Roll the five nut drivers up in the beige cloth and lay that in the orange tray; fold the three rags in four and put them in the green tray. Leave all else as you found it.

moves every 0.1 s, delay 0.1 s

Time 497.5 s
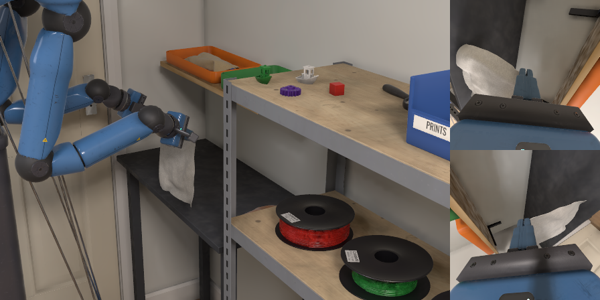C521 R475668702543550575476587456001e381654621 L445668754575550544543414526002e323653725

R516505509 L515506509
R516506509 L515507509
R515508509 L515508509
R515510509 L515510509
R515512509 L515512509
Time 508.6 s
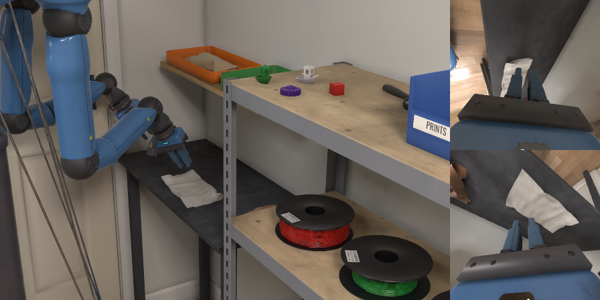C521 R466694719540588525412528539017e406657637 L432689772556583507573447544017e340656718

R499494510501514508500 L499490508495501504500
R499494510500514508500 L499490508495502504500
R498493511500514508500 L498490508495502503500
R498493511500515508500 L498490508495501503500
R498493511500515509500 L498490507495501504500
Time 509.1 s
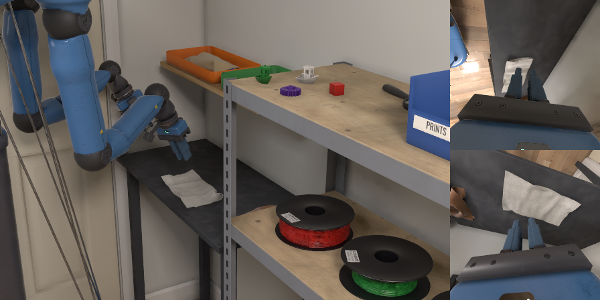C521 R465691725531594516423515562017e412656648 L431684777550586497577457547017e348657725

R498493511501514509500 L498490508496502504500
R498493510501514508500 L498489508496502504500
R498494510500513508500 L499489507495502503500
R498495509500512507500 L499491506495501503500
R499495507500510505500 L498493505497501503500
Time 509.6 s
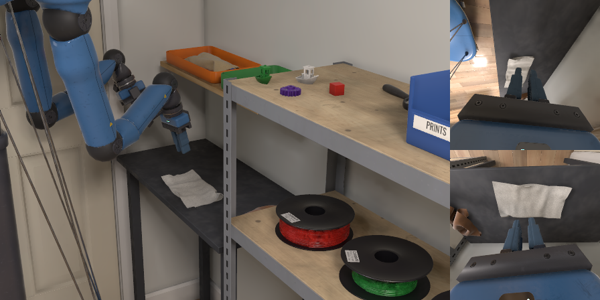C521 R464687731519598510441503581017e417653658 L430678781544589488581466548017e356657733

R499496505500506504500 L499495504498501501500
R499498503500504503500
L500498501
L500499500500500501500
hold
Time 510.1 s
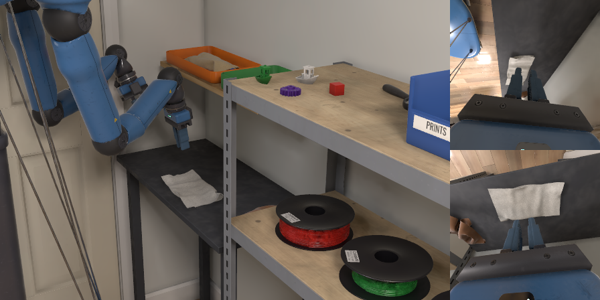C521 R464686733515599508449500586017e419652661 L430676782542589485582469548017e357656736

hold
R500501500 L499501500
R500506500e499508499 L499507500e500507500
R500515499e500517499 L500515500e500516500
R500522499e499521499 L500522500e500521500
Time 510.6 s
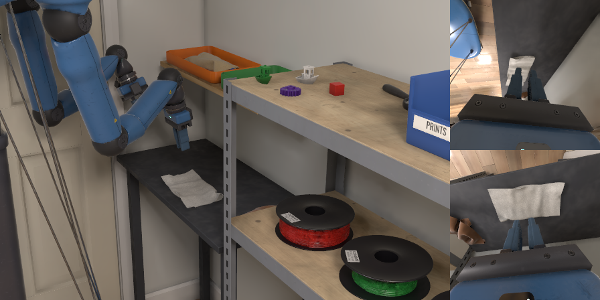C521 R464689733515599508449500586017e419655660 L429679782542590485582470548017e357660736

R500524500e499521499 L500524500e499521499
R500523501e499521499 L500524500e499520499
R500521501e499520499 L500521500e500520500
R500516500e500520500 L500515500e501520501
Re500514501 L500507500e502514502
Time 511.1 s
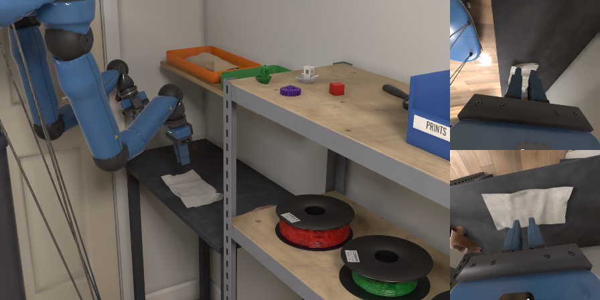C521 R464702733515599508449500586017e419667660 L429692782542590485582470548017e357671735

R500501500
hold
hold
hold
R499501504500500500524
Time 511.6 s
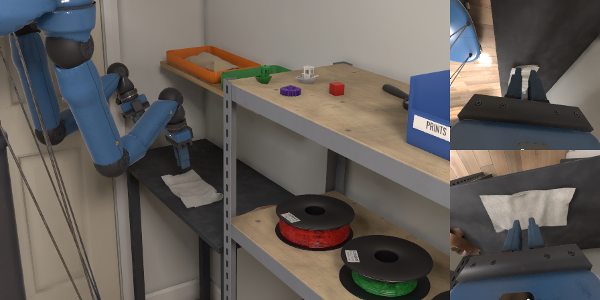C521 R464702733515599508449500586017e419668661 L429693782542590485582469548017e358673736

R498503509499500501500
R496506516498500502500
R495508523498500502500
R494510530498500503500
R493512533497500503500
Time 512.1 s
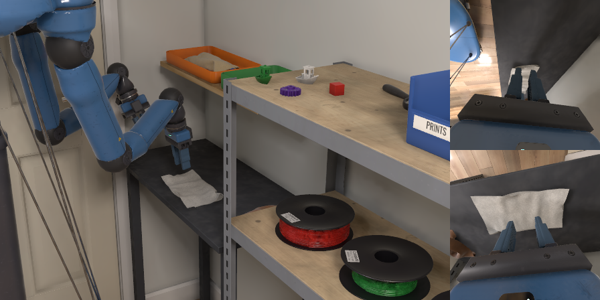C521 R462706741512599505449501586041e421664670 L429693782542590485582470548017e358673736

R492513534496500503500
R493513533497500504500
R494513529497500503500
R495514524497501502500
R495513518498500502500
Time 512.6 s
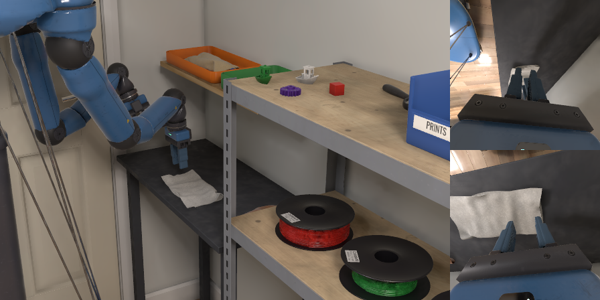C521 R458714759506600498449505586041e426652687 L429693782542590485582470548017e358673736

R497512513498500502500
R499509508
R499505504
R499502501500500500500
hold
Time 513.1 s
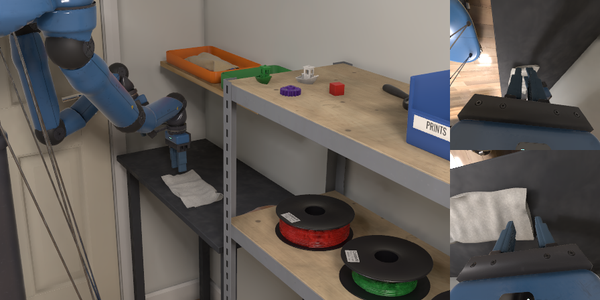C521 R457719764503600495450506586041e427646694 L429693782542590485582470548017e358673736

hold
hold
R500503500
R501506500
R501506500
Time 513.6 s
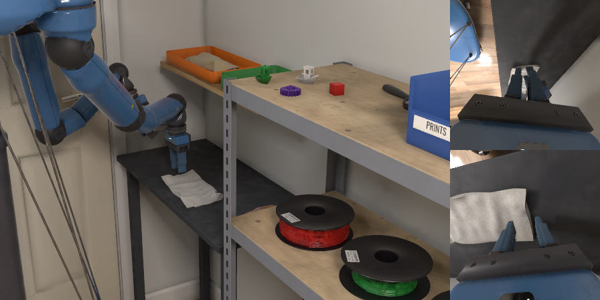C521 R457720764503600495450506586041e427646694 L429693782542590485582470548017e358673736

R500505499
R500503500
hold
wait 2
R500501499
R500503499
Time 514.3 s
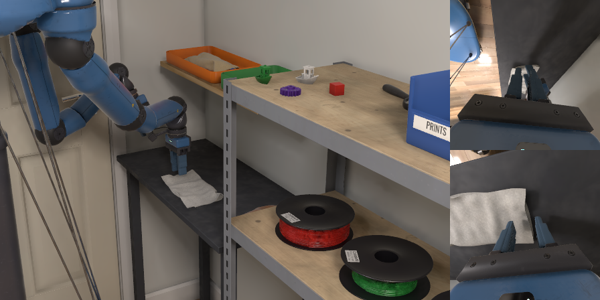C521 R457722764503600495450506586041e427646694 L429693782542590485582470548017e358673736

R500505500
R500505500
R500505500
R500504500
R500503500
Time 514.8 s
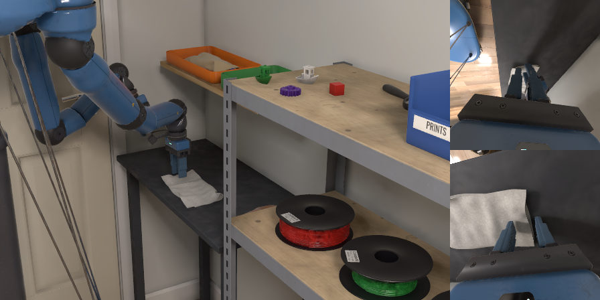C521 R457725764503600495450506586041e428645695 L429693782542590485582470548017e358673736

R500502500
hold
hold
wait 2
R500501500
R500502500
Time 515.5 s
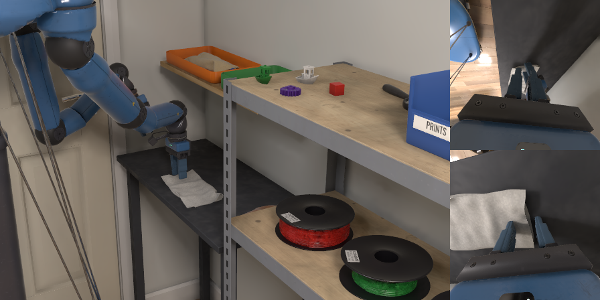C521 R457725764503600495450506586041e428644695 L429693782542590485582470548017e358673736

hold
hold
R500501500
hold
R500502499
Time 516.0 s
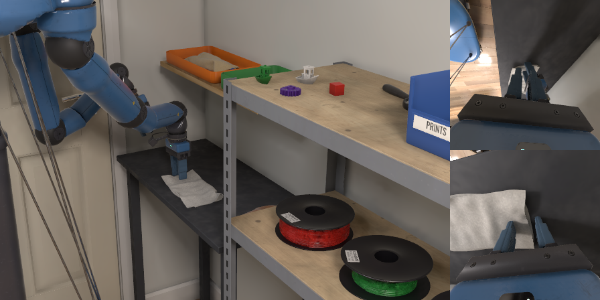C521 R458726764503600495450506586041e428644696 L429693782542590485582469548017e358673736

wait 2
R500502499500500500497
hold
R500502498499500501500
hold
R501501497
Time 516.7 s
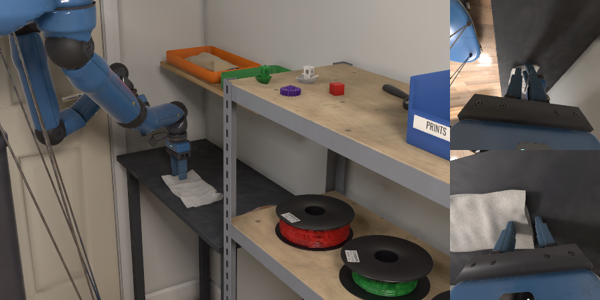C521 R458726764502600495450505586041e428644696 L429693782542590485582470548017e358673736

R501501497499500499500
R501501497499500499497
R501501497
R501501497499500500497
R501501497
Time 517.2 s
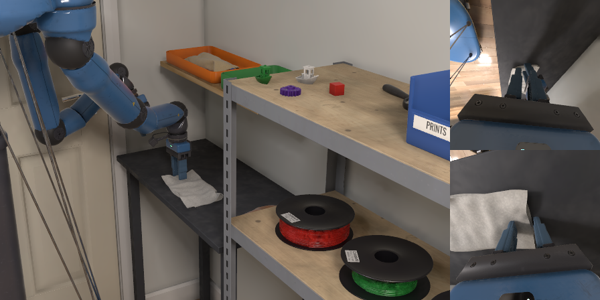C521 R458726763503600495450506586033e428645695 L429693782542590485582470548017e358673736

R501502497499500499497
R501502497
R502502497499500500497
R502502496498500500500
R502502496498500499497
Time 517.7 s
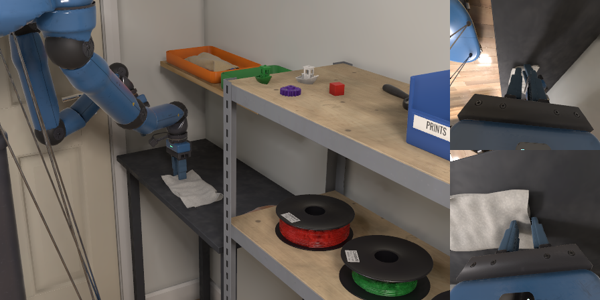C521 R458726763503600494449506586028e428644695 L429693782542590485582469548017e357673736

hold
R501502496498500499497
R502502496
R502502496499500499497
R502502496498500499500
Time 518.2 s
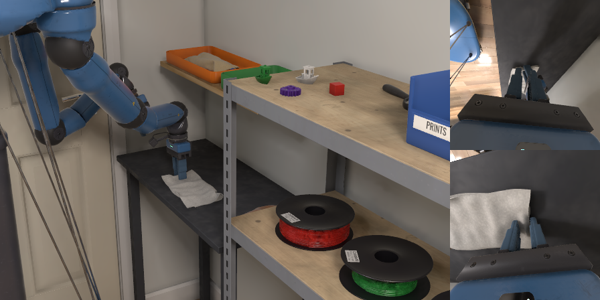C521 R459726762504600493449508586020e428645695 L429693782542590485582470548017e358673736

R501502497498500499497
R501502497
R501502497498500499497
R502502496
R502503496498500499497
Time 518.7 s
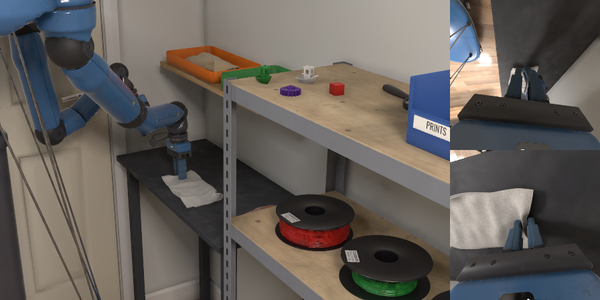C521 R459726762505599491450511586016e428644696 L429693782542590485582470548017e358673736

R502503496498500499500
R502502496497500499497
R502502496497500499500
R501502496497500498497
hold
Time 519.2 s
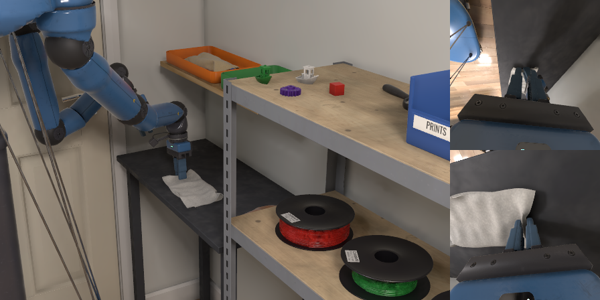C521 R459726761507599488450514585007e428642698 L429693782542590485582469548017e358673736

R501502498499500500497
R500502498499500500500
hold
hold
R501499498500500501497
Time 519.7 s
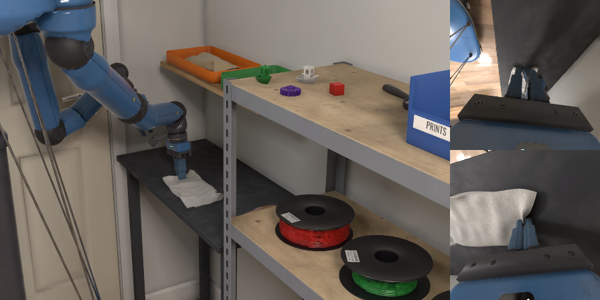C521 R459726761508599486450516585005e428641698 L429693782542590485582470548017e358673736

R501496497502500501504
R501490497504500502500
R502485496505501503500
R503482495506501503500
R503482492506500503500
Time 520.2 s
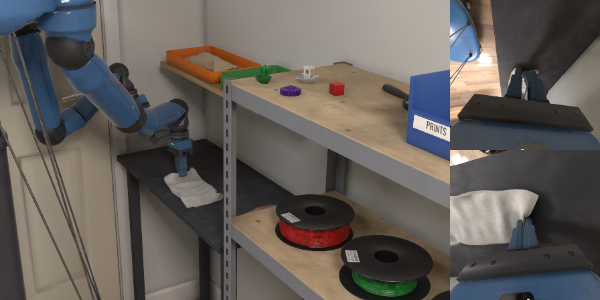C521 R460721759504600493450509586005e428650689 L430693782542590485582470548017e358673736

R504482489505501503500
R506483487505501503500
R506485486505501504500
R507487484506501504500
R509490483508501504500
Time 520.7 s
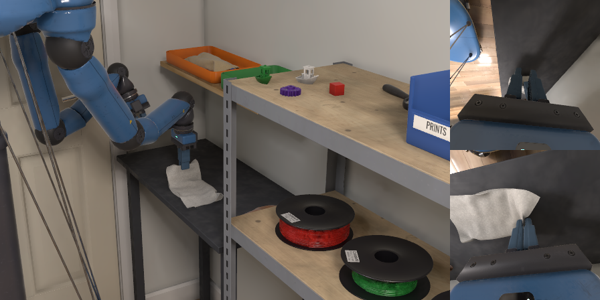C521 R463712752498600503451496587005e428658678 L429693782542590485582470548017e358673736

R509492482509501505500
R509493482509501506500
R508494482508501505500
R506496487506500504500
R504497492504500502500
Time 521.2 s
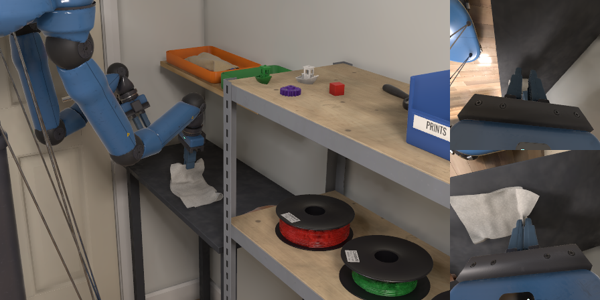C521 R468708742489597520454478586005e428664666 L430693782542590485582470548017e358673736

R502498496502500501500
hold
hold
hold
R501501498502500501500
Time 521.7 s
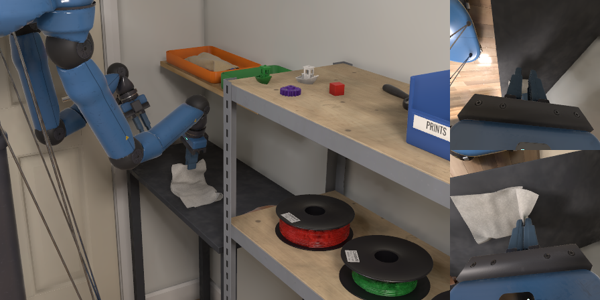C521 R469707741488597522454475585005e428664665 L429693782542590485582470548017e358673736

R503501495503501502500
R504502491505501503500
R506503487507500504500
R507504485509501504500
R507504484510501505500
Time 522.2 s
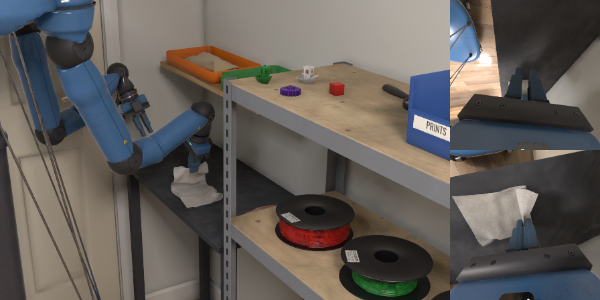C521 R471709735482593533457463582005e428667659 L429693782542590485582470548017e358673736

R507504485510501505500
R507505486509501505500
R507506487508500504500
R506506488508500504500
R505506488508501504500
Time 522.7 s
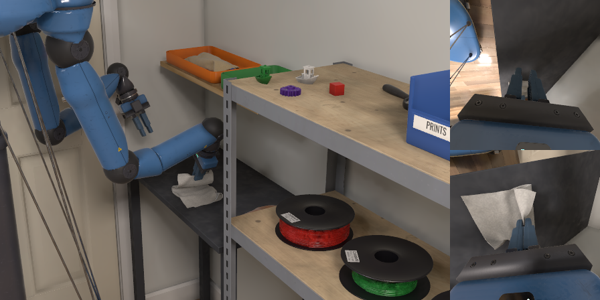C521 R475711728475584548462445575005e427669651 L429693782542590485582470548017e358673736

R505507489508501504500
R505507490509501504500
R505507490508501504500
R505508490508501504500
R504509489507500504500
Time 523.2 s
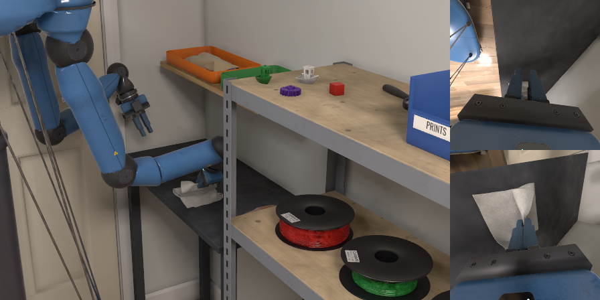C521 R478716722470573562468431565005e426670646 L429693782542590485582470548017e358673736

R504509490506500503500
R504508492506500503500
R502506494505500502500
R501504496503500501500
hold
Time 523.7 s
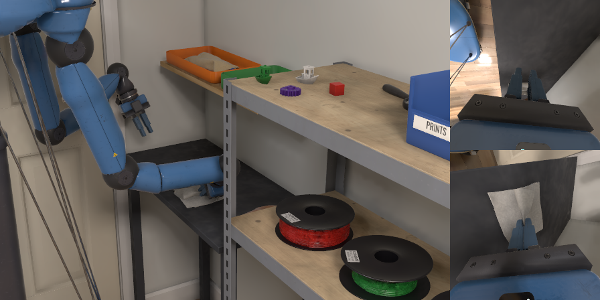C521 R479720718467565568471424558005e427670644 L430693782542590485582470548017e358673736

hold
R500500500
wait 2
R500501499
R501503498
R501504498
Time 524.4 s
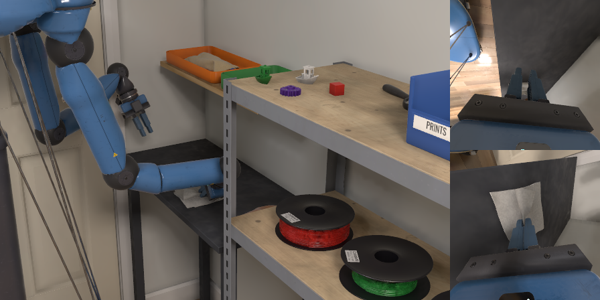C521 R480720717466565568471424558005e428669644 L429693782542590485582470548017e358673736

R500503499
R500502500
hold
hold
R499498501500500500521
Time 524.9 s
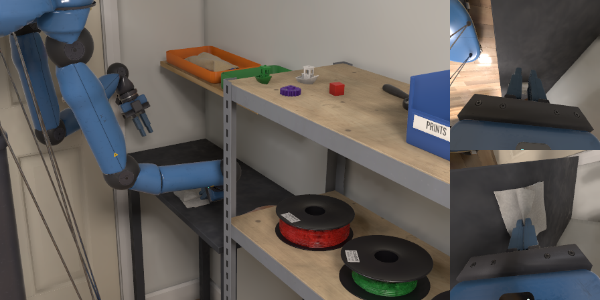C521 R480722717466565568471424558005e428669644 L429693782542590485582470548017e358673736

hold
R499498501
R499497502
R500498500
R502499497
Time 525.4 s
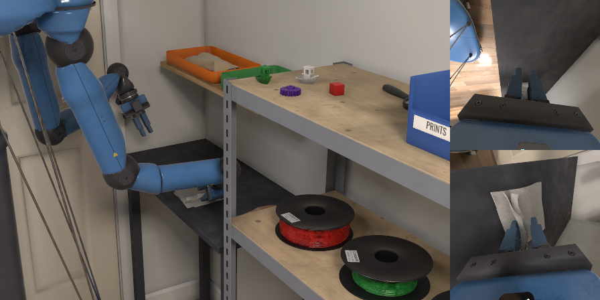C521 R480721718466565568471424558026e428669644 L429693782542590485582470548017e358673736

R504498493
R506497489
R508495486
R509494485
R507495489498500499500
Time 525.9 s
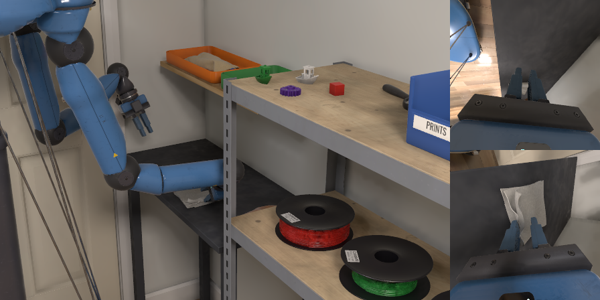C521 R483719712467565569471424558026e429669643 L429693782542590485582470548017e358673736

R504495494495500498500
R502494495492500496500
R503492494489500494500
R503491493486500494500
R503491493485500493500
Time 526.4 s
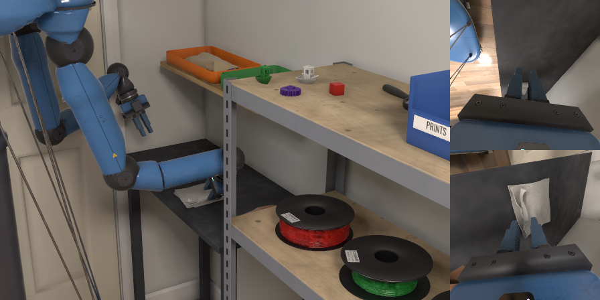C521 R485715708472578556466438570026e428670644 L429693782542590485582470548017e358673736

R502491496486500493500
R500492499486500493500
R499493502486500493500
R497494505486500493500
R497494505485499493500
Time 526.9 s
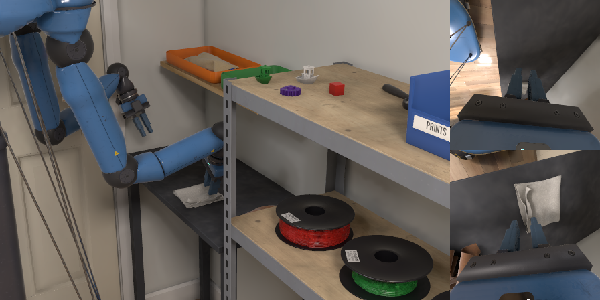C521 R485711708484594532459465584026e427669648 L429693782542590485582470548017e358673736

R497494505485499493500
R497494506487500493500
R497495505488500494500
R498496503491500496500
R498497502494500497500
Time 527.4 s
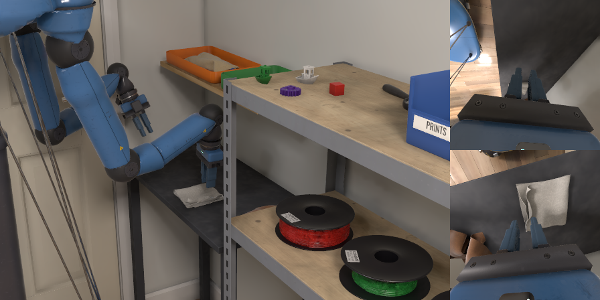C521 R484708710496600508456491589026e428668654 L429693782542590485582470548017e358673736

hold
hold
hold
R499504501500500500525
R498510503
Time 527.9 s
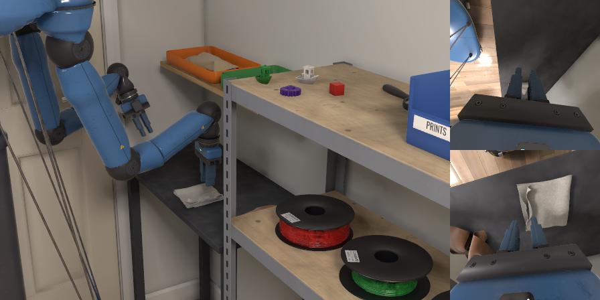C521 R483708711497600506456494590026e427668655 L429693782542590485582470548017e358673736

R496516504499500500500
R494519505
R495516504
R497511503
hold
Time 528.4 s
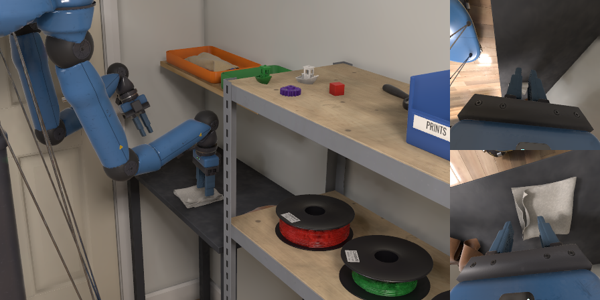C521 R481717713497600505456494590051e426668655 L429693782542590485582470548017e358673736

R500501500
R500500500
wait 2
R500502500
R500504500
R500507500
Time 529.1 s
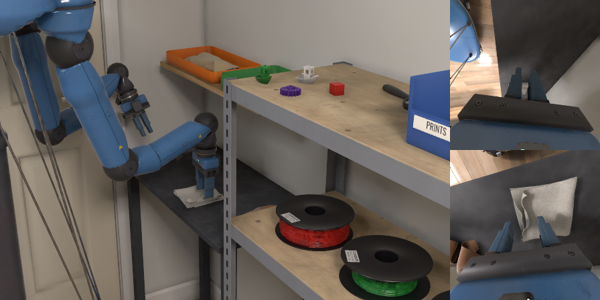C521 R481718713497600505456494590051e426668655 L429693782542590485582470548017e358673736

R500510500
R500508500
R500505499
hold
R500501500
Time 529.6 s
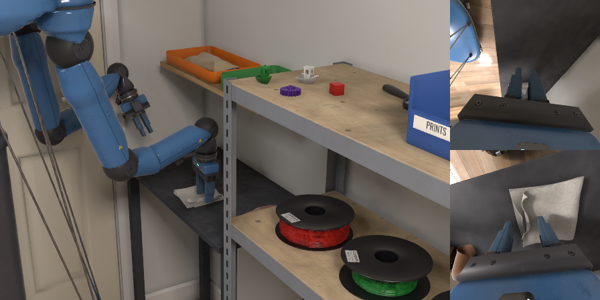C521 R481722713497600505456494590051e426668654 L429693782542590485582470548017e358673736

hold
hold
hold
R500502500
R500504500
R499505500
